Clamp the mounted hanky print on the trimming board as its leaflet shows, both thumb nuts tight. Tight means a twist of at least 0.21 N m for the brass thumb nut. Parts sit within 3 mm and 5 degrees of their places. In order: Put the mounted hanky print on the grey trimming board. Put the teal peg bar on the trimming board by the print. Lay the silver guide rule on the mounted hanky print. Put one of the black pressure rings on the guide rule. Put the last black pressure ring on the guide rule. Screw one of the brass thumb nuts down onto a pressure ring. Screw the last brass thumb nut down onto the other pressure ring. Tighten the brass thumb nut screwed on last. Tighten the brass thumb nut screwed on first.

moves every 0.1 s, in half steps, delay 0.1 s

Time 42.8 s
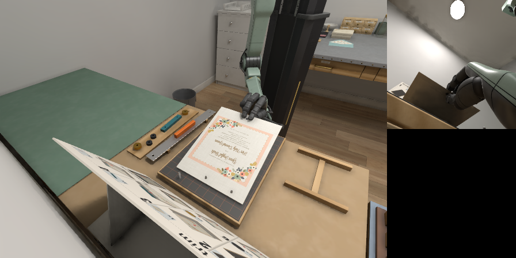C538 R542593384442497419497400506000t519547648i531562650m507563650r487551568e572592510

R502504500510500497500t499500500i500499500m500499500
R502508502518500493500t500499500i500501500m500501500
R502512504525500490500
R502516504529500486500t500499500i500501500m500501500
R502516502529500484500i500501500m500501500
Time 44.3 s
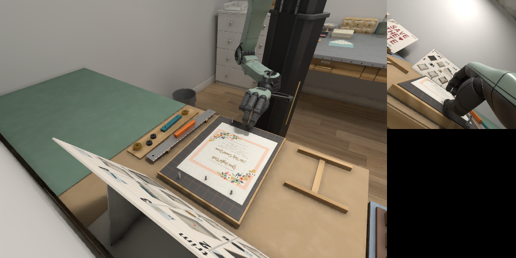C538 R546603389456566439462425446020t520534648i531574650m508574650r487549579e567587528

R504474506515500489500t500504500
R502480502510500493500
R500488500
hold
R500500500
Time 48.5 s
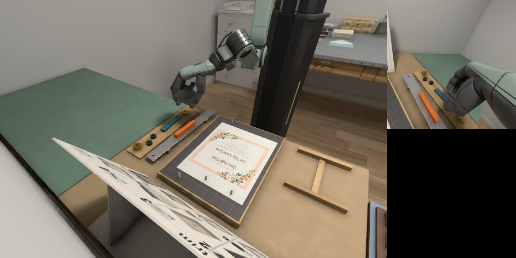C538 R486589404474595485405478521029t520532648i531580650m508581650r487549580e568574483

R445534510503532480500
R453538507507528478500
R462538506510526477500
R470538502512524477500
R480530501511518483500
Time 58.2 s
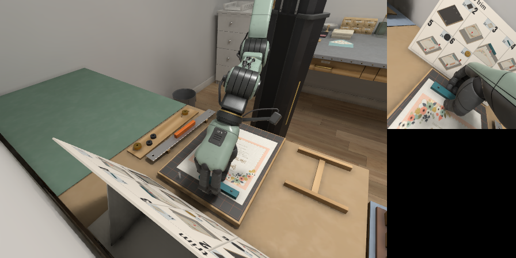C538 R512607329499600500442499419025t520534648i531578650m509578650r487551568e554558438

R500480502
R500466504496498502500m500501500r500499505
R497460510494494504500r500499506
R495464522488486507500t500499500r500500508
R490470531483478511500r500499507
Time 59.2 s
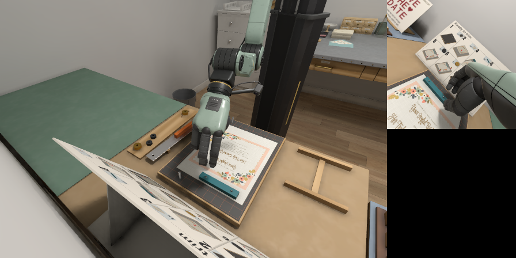C538 R507594342486597479470476408026t520534648i531578650m509579650r487549579e556567457

R478496555497466516500
R478496557499466516500
R478498557503466514500
R478498555507466512500
R478500555509466513500
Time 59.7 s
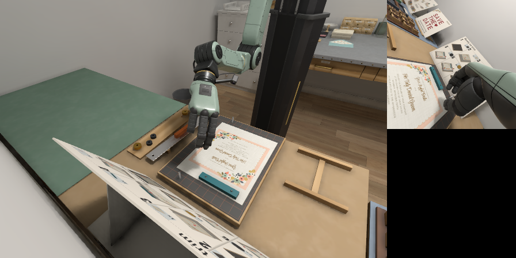C538 R501592357479594472505473404026t520534648i531578650m509579650r487549579e556571468

R476502557511466511500
R476504557513466509500
R476504555516464507500
R476506555518464505500
R477506553516466503500
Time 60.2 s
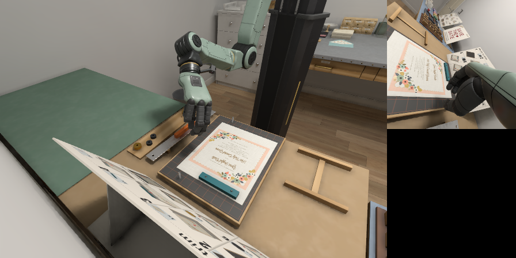C538 R495593374479595475542486411026t520534648i531578650m509579650r487549579e548569469

R477510553516466503500
R477512553516464501500
R479514551516466499500
R479520545516468499500
R481524539514470497500
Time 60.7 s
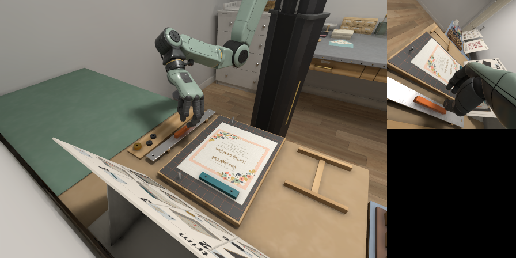C538 R489596387484597480567496426026t520534648i531578650m509579650r487549579e541567467

R486520529510478497500
R493512518508486499500
R497508508506492498500
hold
R500502500
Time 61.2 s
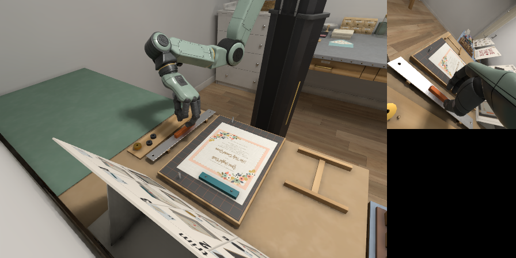C538 R487600393488598485578500437026t520534648i531578650m509579650r487549579e535564465

hold
hold
hold
R500504500
R500510500
R500518500
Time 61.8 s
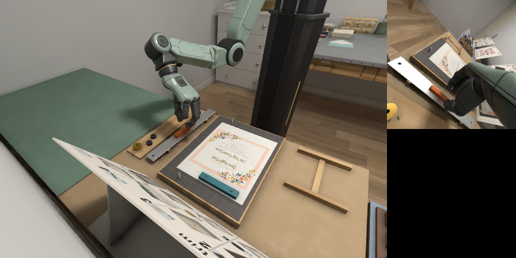C538 R487601393488598485578500437026t520534648i531578650m509579650r487549579e535564465

R498522500
R500524500
R500522500i500498500m500498500
R500516500t500504501i500495500m500494500
R500508500t500507501
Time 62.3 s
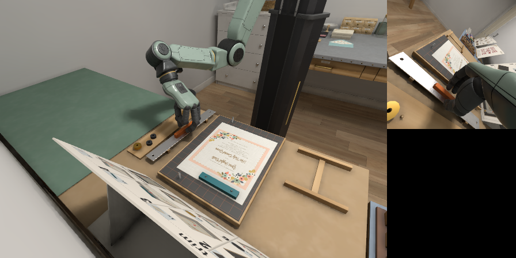C538 R487607393488598485578500437025t520534648i531577650m509578650r487549579e536564465

R500504500t500510500i500495500m500495500
Rt500505500i500495500m500494500
Ri500499500m500499500
Rt501507498i499497499m499497499r500500499
Rt501515495i498494498m499495497r500500496
Rt501513495i499494498
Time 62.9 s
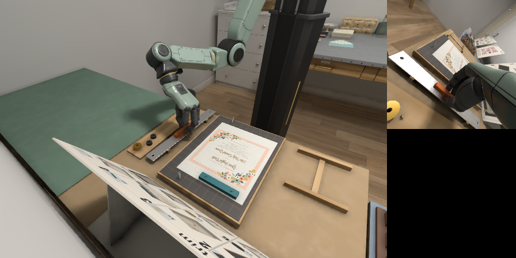C538 R487608393488598485578500437011t520542649i531572650m508572650r487549579e536564465

Rt501513496i499493498m500493497r500500496
Rr500500497
Rr500500497
R500494500r500500497
R500486500i499494498r500501497
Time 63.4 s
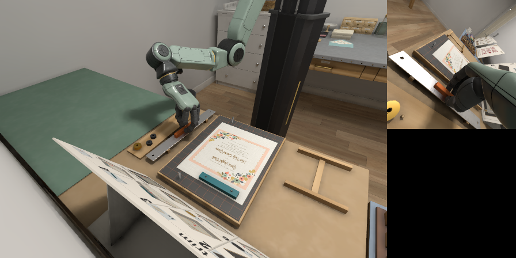C538 R487608393488598485578500437009t519543648i531571650m509571650r487549573e536564465

R500472500
R502462500r500501497
R504456496t501513496r500501497
R511456489t501515495i499493498m499493497
R526462472500498500500t502517494i499492497m499492496r500502498
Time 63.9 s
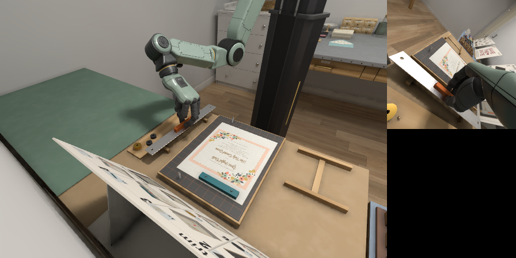C538 R488600392488598485578500437009t519543648i531571650m509571650r487550569e535564465

R545474455t502518494i499491497m499491496
R562486438500496500500
R571496430500494500500
R566502436
R554506447498496500500
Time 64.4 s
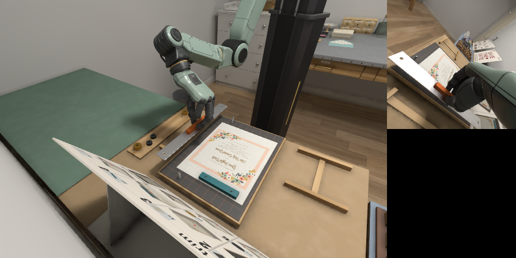C538 R501594379488598485580501440009t520543648i531570650m508571649r487552567e539563459

R536508466
R519508483
R507508492
R500506498
R500504500
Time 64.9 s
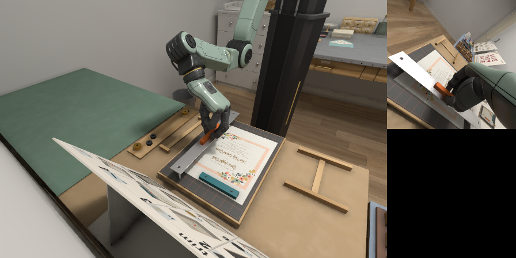C538 R509596370488598485581500441009t520543648i531570650m508571649r487552567e542563456

R500504502
hold
hold
hold
R500500500500500496500
R498502502498500494500
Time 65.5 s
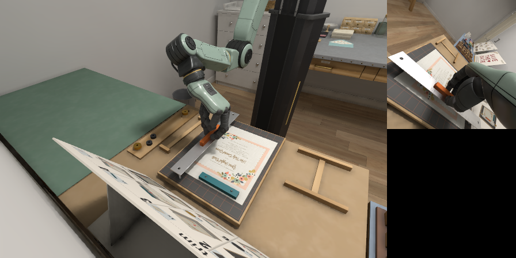C538 R509597370489598484581500441009t520543648i531570650m508571649r487552567e542563456

R496502502498500494500
R498504502
R500506500
R502510500
R500510500
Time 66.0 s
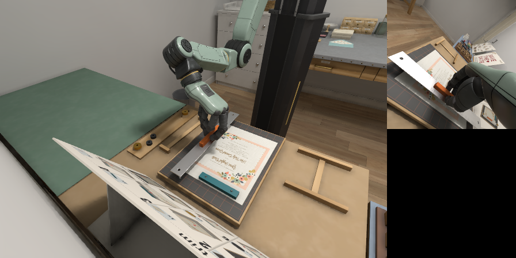C538 R509598370492598484581496441009t520543648i531570650m508571649r487552567e541563456

R500510500
R500508500
R500508502
R500510502
R500510500
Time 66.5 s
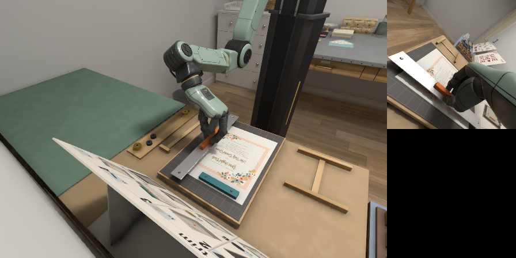C538 R509601370492598484581497441009t520543648i531570650m508571649r487552567e541564457

R500510500
R500510500
R500510500
R500508500
R500508500
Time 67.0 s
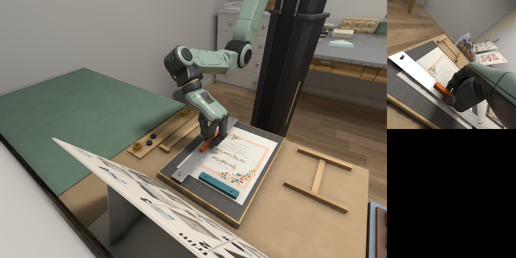C538 R509604370492598484581497441009t520543648i531570650m508571649r487552567e542564457

R500506500
R500504500
hold
hold
Rt501513496i498493498m500494498
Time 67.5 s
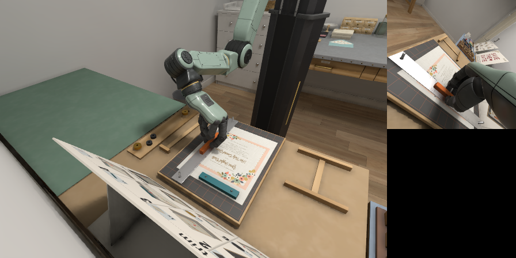C538 R509606370492598484581497441010t519543648i531571650m508571650r487552567e542564457

Rt500504499i499498499m500498499
Rt500499500i500501500m500501500
hold
Rt500499500m500501500
Ri500501500
Rt500497500i500503500m500503500
Rt500494500i500506500m500505500r500498503
Rt500494500i500505500r500497507
Ri500503500r500497509
Rr500498508
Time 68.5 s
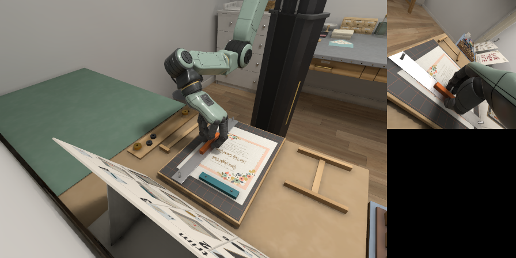C538 R509606370492598484581497441022t519536649i531577650m508577650r487550570e542564457

R500494500r500500506
R500486500
R500474500r500500502
R502464502
R500458500
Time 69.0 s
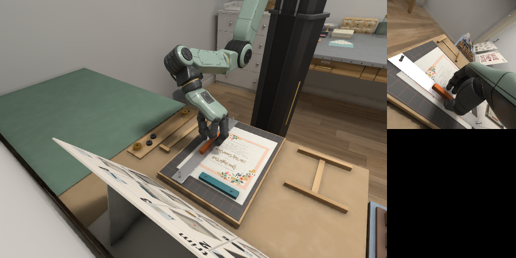C538 R509603370492598484581497441024t519534648i531578650m508578650r487549579e542564457

R500460500
R500470500
R500482500
R500490500
hold
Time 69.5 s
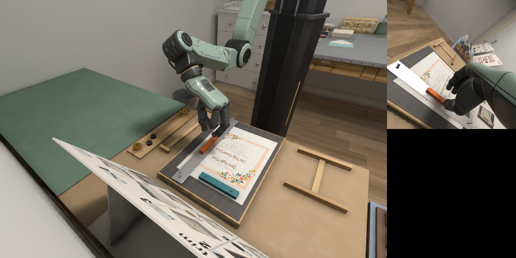C538 R509594371492598484581497441024t519534648i531578650m508578650r487548580e540563455

R500500500
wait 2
Rt500495501i499507502m499496497
Rt500481503i497522503m498482483
Rt500466502i494536501m499475463
Rt501463499i492535498m500480448
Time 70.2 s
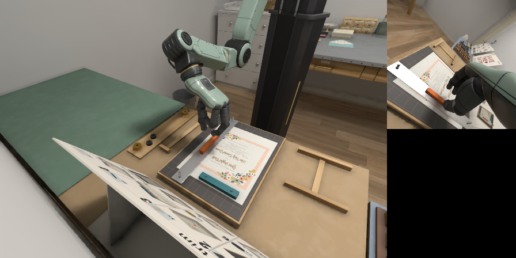C538 R509593371492598484581497441031t519529650i530586652m507572645r487548580e540563455

Rt501470496i492526495m501491462
Rt500483496i494513496
Rm501500494
Rm501501495
Rt500499500
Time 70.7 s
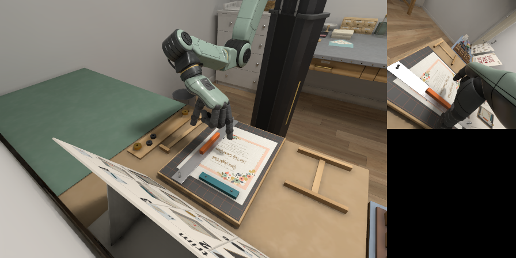C538 R509593371492598484581497441081t519488647i520625648m507551594r487548580e540563455

Rm500501498
Rt500506502i500493502
R498500500500504500500t500510502i500490502
R494500502498510500500t500511501i500487501
R486500503496518500500t500510500i500488500
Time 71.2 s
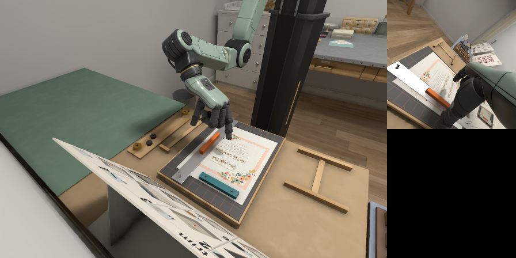C538 R509593370492598484579496439072t519494649i520617650m508552590r487548580e541563456

R480498505494528500500t500509499i500489500
R478500507494534500500t500509499i500490498
R476500504494536500500t500509499i500489492
R476500504494536498500t500509495i501490487
R474500504492536497500t501511488i502491483
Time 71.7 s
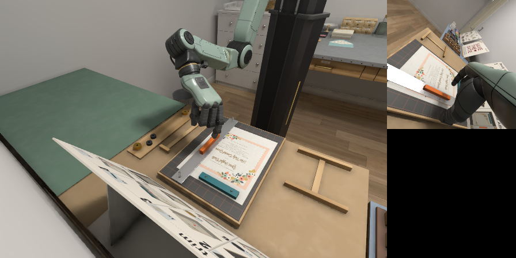C538 R503593372488598482559492419047t520509648i520597645m508552590r487548580e544567463

R474500504492536499500t502511483i502491488
R474500504494536500500t502509485i502491494
R476500504494536500500t501508491i500496498
R476500504494536498500t500505496i500497499
R476502504492536497500i500497500
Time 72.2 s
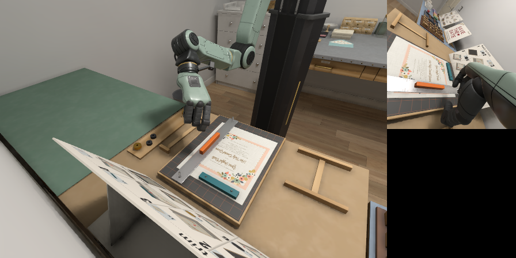C538 R496593373484597481531487406026t522523630i522585631m508552590r487548580e549569468

R474502504492536499500
R476502504494536500500t500502500
R476500504494534498500t500504500
R476502504492534497500t501502500i501497499m500500499r500500499
R474502504492536497500t501500500i500499500m500500499r499500500
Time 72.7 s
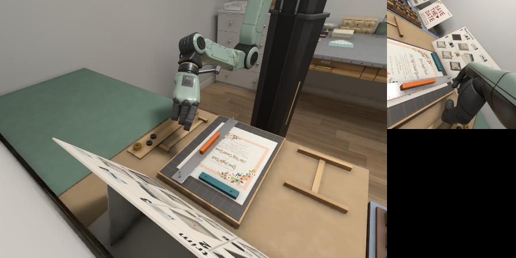C538 R488593374480596481494479402020t522529628i523582631m508552590r487548580e554571473

R476502504492536497500t501500500m499500500r500500501
R474502504492536497500t500502500i500501500m500500501r500500501
R474504504494536498500i500501500
R476504502494536498500
R476504502492536495500
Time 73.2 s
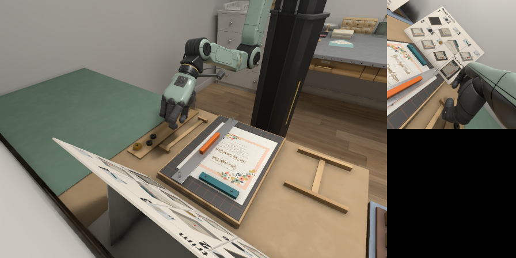C538 R481594375478596482463474411018t522530628i523582630m508552590r487548580e557572475

R476504504492536495500
R476504504494536496500
R474506504494536496500
R474506502494536496500
R476506502494536496500
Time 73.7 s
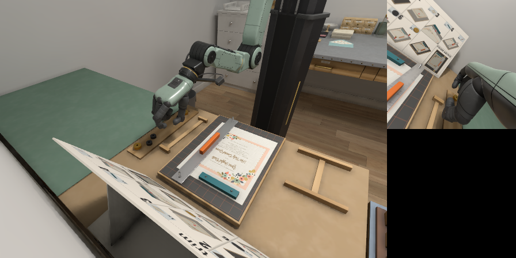C538 R474595376476596483434472431018t522531628i523582630m508552590r487548580e557572474

R476506504496534494500
R474508504496534494500
R474508502496536494500
R474508502496536494500
R476510502497536492500
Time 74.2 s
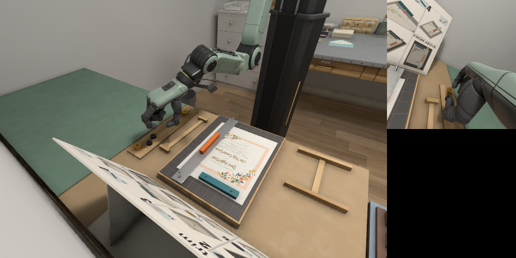C538 R467597377477596486413474458018t522531628i523582630m508552590r487548580e555571468

R476512502499536492500
R476512502499536492500
R478512503499536492500
R480514503501534490500
R480516503503534490500
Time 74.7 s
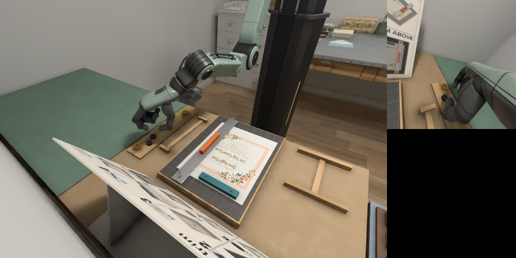C538 R460601378481598491402481491018t522531628i523582630m508552590r487548580e550567459

R480518501503536490500
R482520499503534488500
R486520499505532488500
R490518501507530488500
R492514499507524490500
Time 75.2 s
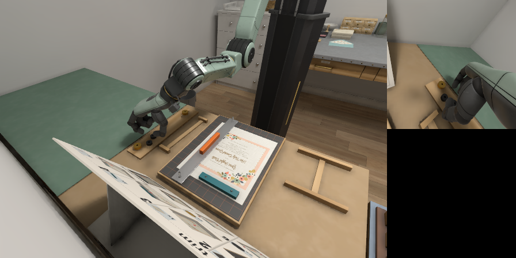C538 R456607379491600499404492526018t522531628i523582630m508552590r487548580e540558445

R494508500504516494500
R498504502
R500504502500502500500
hold
hold
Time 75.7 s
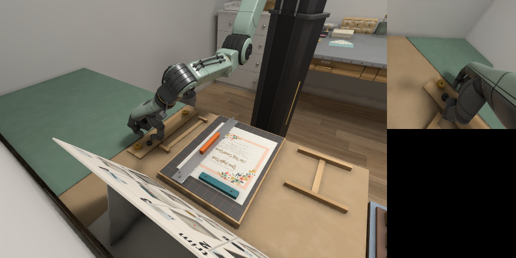C538 R455609379495600502407495536018t522531628i523582630m508552590r487548580e537555442

R500504498
R500510498
R502518500
R502524500
R502526500500500498500
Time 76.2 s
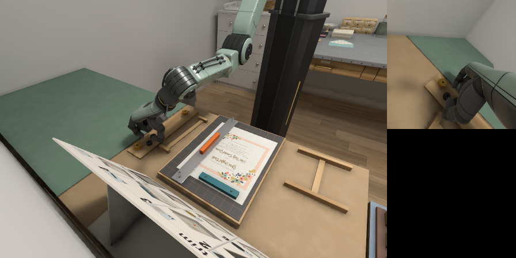C538 R455612379495600502407494536018t522531628i523582630m508552590r487548580e537555442

R500522500t500501500i500498500
R500516500500500500500t500505500i501495500
R502510500t500508500i501492500
R502512502t500510500i500495500
Ri500495500
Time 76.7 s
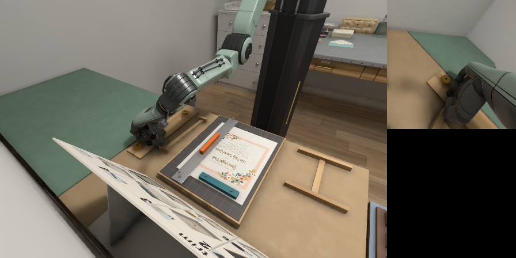C538 R455615379496600501407495536012t522534628i524577630m508552590r487548580e537554441

Rt501498500i500499500
Rt501498499i500497499m500500497r500500498
R500510502t502499499i501497499m500499496r500500496
Rt501502499i501496498
R500506500i501497499m500500496r500500496
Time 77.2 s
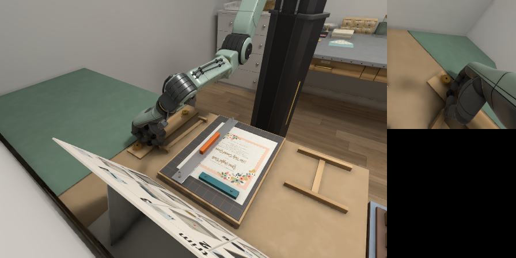C538 R455616379496600501407496536008t522536628i524573630m508552588r487548578e537555441

Rt500502500i500496499m500500496r500500497
Rm500500496r500500497
Rm500500496r500500497
Rt501502499m500500496r500501497
Rr500501497
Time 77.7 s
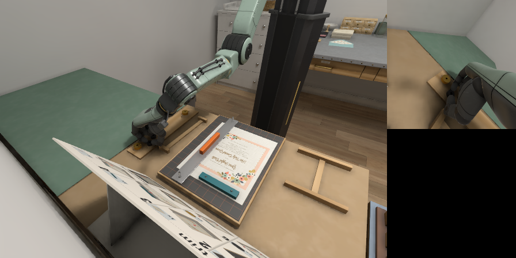C538 R455616379496600501407495536005t522537628i524571630m508552582r487548573e537555441

R500504502m500501498r500501498
R500496502
R500486500m500501499r500502499
R502470498500498502500
R504458496498496504500
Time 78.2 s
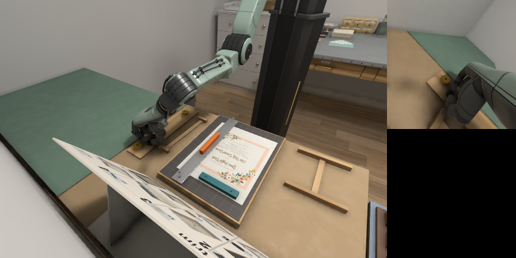C538 R455614379495600502407495536006t523537628i524571630m508553578r487550570e537555441

R511456491493492508500
R519460479489486511500
R528468468487480515500
R535474458487474517500
R541480451489470515500
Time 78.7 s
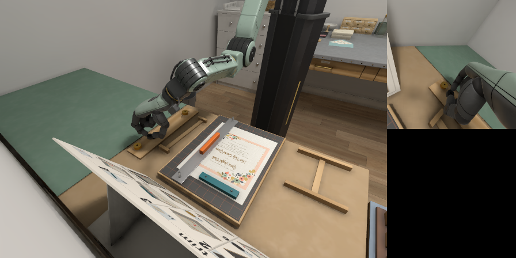C538 R459604374487599493404489526006t523537628i524571630m508553578r487551569e543559446

R544484445491468511500
R546490439495466508500
R548494435500466506500
R546496435504466502500
R544500435508468497500
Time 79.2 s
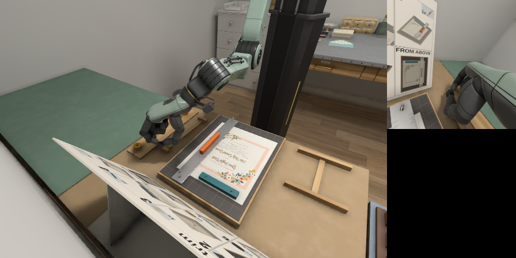C538 R471600358481597483402480497006t523537628i524571630m508553578r487551569e550563449

R542504439512470493500
R538508442514470493500
R531512450517474491500
R525514462517478489500
R516514475513484491500
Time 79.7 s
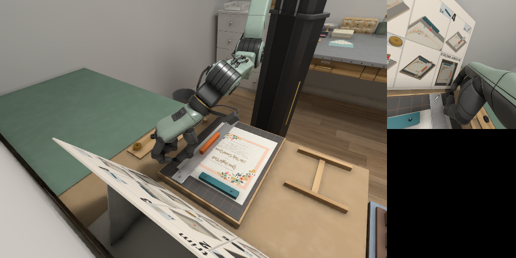C538 R482601342490599491406487467006t523537628i524571630m508553578r487551569e549558439

R509512487508492495500
R504508494504496498500
R500506498
R500504500
hold
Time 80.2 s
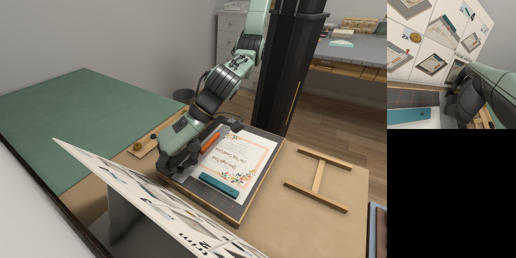C538 R485605338494600498409494459006t523537628i524571630m508553578r487551569e548554435

R500502500
Rt499502499
hold
hold
R496500502500500496500
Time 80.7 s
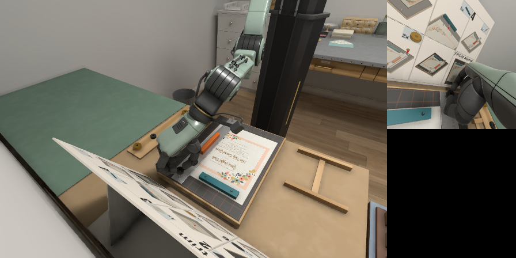C538 R485605338494600498409494459006t522537628i524571630m508553578r487551569e548554435

R490502501501500490500
R490504499499500490500
R496504500
R500508500
R500512500
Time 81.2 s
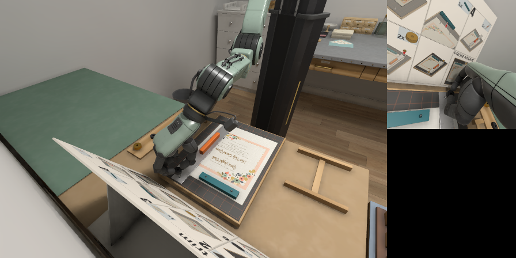C538 R483605338500600498409499459006t521538628i524571630m508553578r487551569e546553434

R500516500
R500520502
R498500500
R500496500
hold
